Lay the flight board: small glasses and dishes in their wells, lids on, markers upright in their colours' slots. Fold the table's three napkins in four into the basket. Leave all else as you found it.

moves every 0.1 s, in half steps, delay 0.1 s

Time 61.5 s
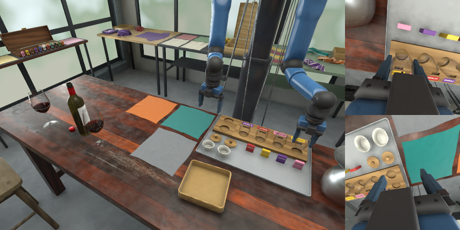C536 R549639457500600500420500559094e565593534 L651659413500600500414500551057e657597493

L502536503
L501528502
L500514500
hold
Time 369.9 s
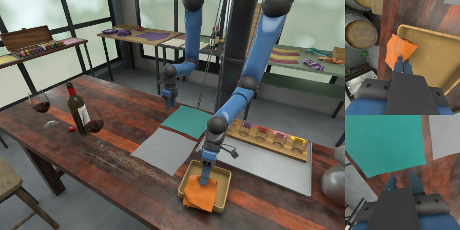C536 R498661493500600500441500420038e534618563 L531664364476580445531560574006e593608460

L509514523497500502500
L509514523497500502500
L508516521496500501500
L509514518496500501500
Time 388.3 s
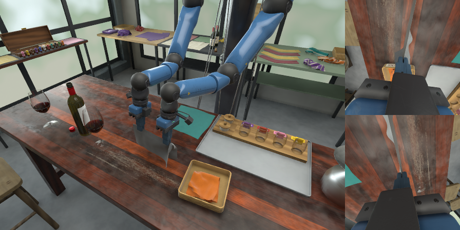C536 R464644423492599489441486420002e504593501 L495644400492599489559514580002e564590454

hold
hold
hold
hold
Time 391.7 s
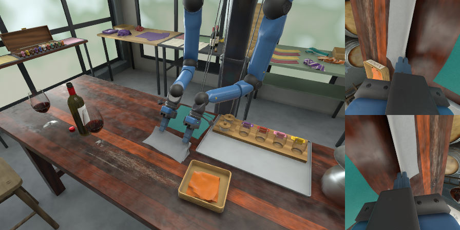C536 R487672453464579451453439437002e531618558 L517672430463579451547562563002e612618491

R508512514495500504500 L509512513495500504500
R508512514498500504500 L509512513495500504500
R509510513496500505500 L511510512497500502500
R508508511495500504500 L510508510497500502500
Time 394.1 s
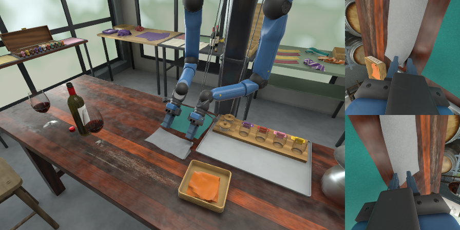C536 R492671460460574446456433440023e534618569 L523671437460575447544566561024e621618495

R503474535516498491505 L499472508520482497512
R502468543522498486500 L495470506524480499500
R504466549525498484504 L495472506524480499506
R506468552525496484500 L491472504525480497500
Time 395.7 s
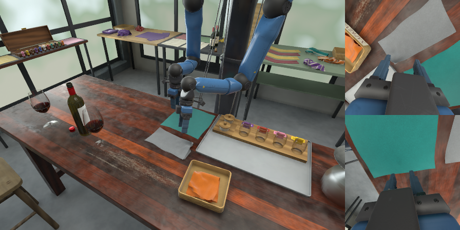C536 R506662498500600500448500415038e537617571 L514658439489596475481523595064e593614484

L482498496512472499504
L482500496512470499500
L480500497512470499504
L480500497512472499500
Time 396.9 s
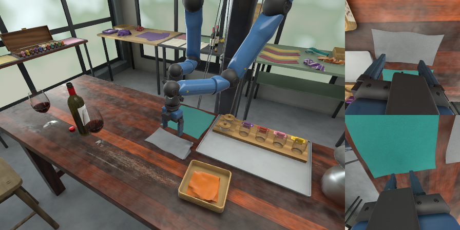C536 R506662498500600500448500415038e537617571 L501659437500600497424502565090e573604472

L497500500
L501500502501500502500
hold
hold
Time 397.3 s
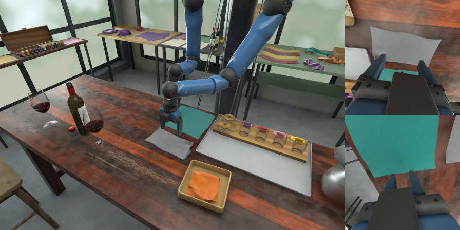C536 R506662498500600500448500415038e537617571 L499659436500600500419500559090e572602471

L500510500
L500522503
L499534506
L499542508
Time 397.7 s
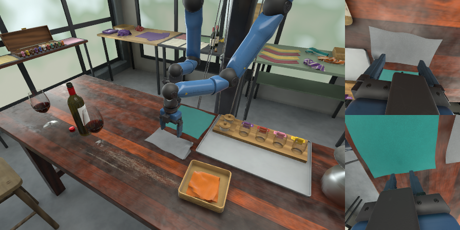C536 R506662498500600500448500415038e537617571 L499661437500600500419500559090e572603471

L499544508
L499540506
L500532503
L500522503
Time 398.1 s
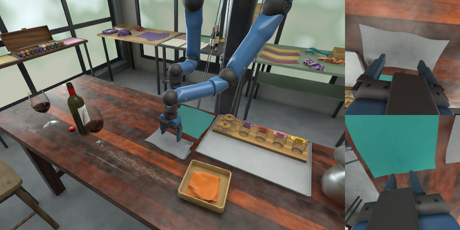C536 R506662498500600500448500415038e537617571 L499670438500600500420500559090e571602472

L500516503
L500516500
L500516500
L500514500
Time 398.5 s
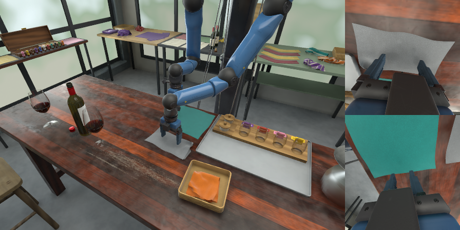C536 R506662498500600500448500415038e537617571 L499675438500600500420500559090e571602472

L501514502
L500512500
L500508500
hold
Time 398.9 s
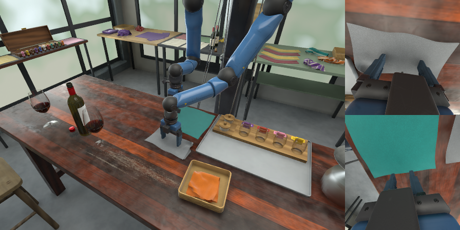C536 R506662498500600500448500415038e537617571 L499678439500600500420500559090e570601471

hold
hold
hold
L500504500
L500506500
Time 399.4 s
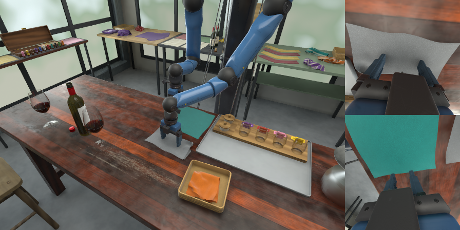C536 R506662498500600500448500415038e537617571 L499679438499600500420500559090e570601471

L500504500
L500506500
hold
hold
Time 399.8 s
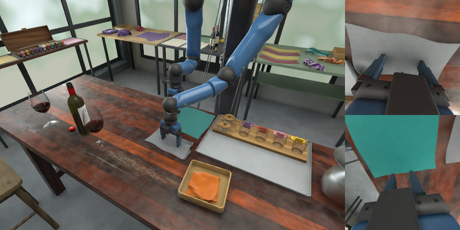C536 R506662498500600500448500415038e537617571 L499679438500600500419500559090e569601471

L500508500
L500508500500500500495
hold
L500506500500500500495
hold
L500508500
hold
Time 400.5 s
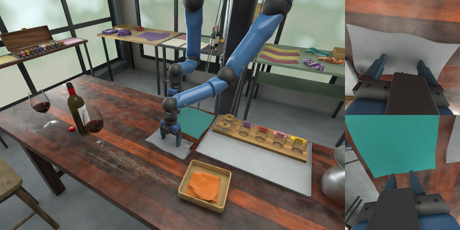C536 R506662498500600500448500415038e537617571 L499679438500600500419500559086e569601471

L503508500500500500494
hold
hold
hold
L503508500500500500495
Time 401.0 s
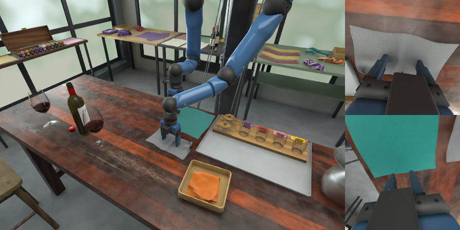C536 R506662498500600500448500415038e537617571 L499679438500600499419500559080e569601471

L502508499
hold
hold
L502508499500500500495
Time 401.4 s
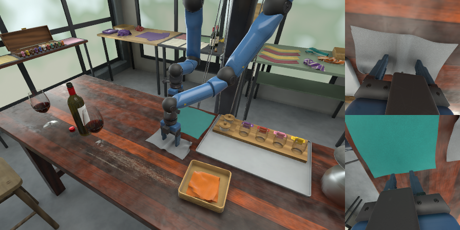C536 R506662498500600500448500415038e537617571 L499679438500600499419500559075e569601471

hold
L503508500502500499497
hold
L503508500500500500497
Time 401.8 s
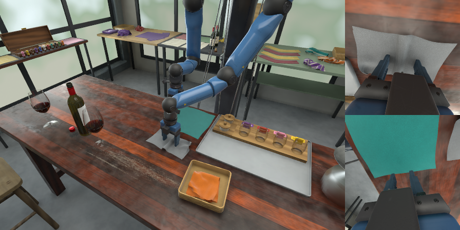C536 R506662498500600500448500415038e537617571 L499679438500600500419500559068e569601471

hold
hold
hold
L502508499500500500494
L502510499
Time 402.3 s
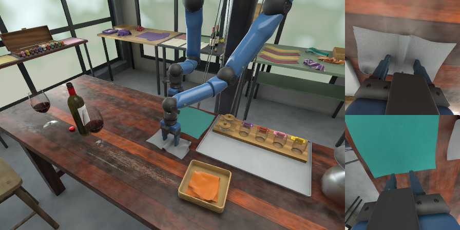C536 R506662498500600500448500415038e537617571 L499679438500600500419500559066e569601471

hold
hold
L503508500500500500495
hold
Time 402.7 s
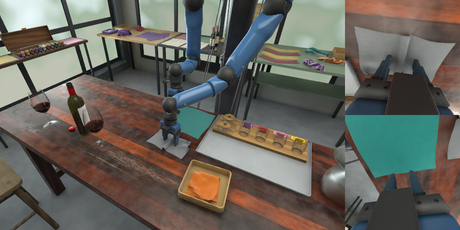C536 R506662498500600500448500415038e537617571 L499679438500600499419500559060e569600471

L503510500
hold
L502508499502500499494
hold
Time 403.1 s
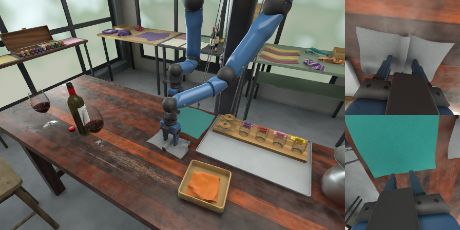C536 R506662498500600500448500415038e537617571 L499679438499600499419500559055e569601471

hold
L503510500
L503510500500500500495
hold
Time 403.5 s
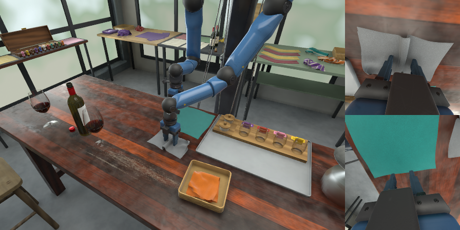C536 R506662498500600500448500415038e537617571 L499679438500600500419500559050e569600470

hold
hold
L500508500500500500494
hold
hold
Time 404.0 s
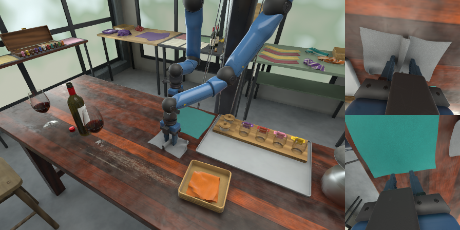C536 R506662498500600500448500415038e537617571 L498679438500600500419500559040e568600470

L503510500
L503510500500500500495
hold
hold
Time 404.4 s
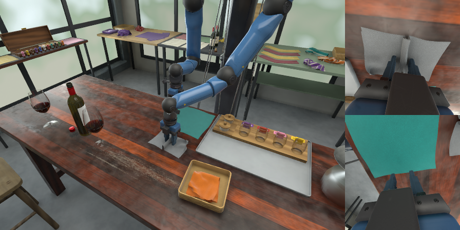C536 R506662498500600500448500415038e537617571 L498679438500600500419500559035e569600470

hold
L502510499500500500494
hold
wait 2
L502508499500500500495
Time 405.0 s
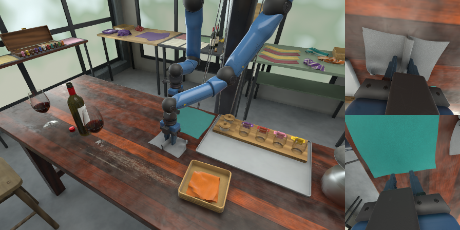C536 R506662498500600500448500415038e537617571 L498679438500600500419500559030e568600470

hold
hold
L503510500
L503510500500500500494
